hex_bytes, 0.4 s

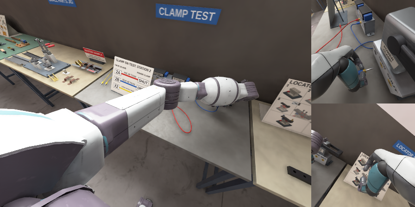R 686 369 277, 13 96 27, 43 -30 85, 11, tips 24 36 134, 26 81 135, 9 55 93. L 451 637 541, 32 93 17, 90 -25 -37, 0, tips 25 -42 133, 27 -70 136, 9 -56 78. Base. Head 26 49. Camera 678, 0 75 66, 100 0 0

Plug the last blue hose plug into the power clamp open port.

800800800800800800E7D80080080080080080080080080086B806807800800800FF1800800800802800800800800800800800800800800
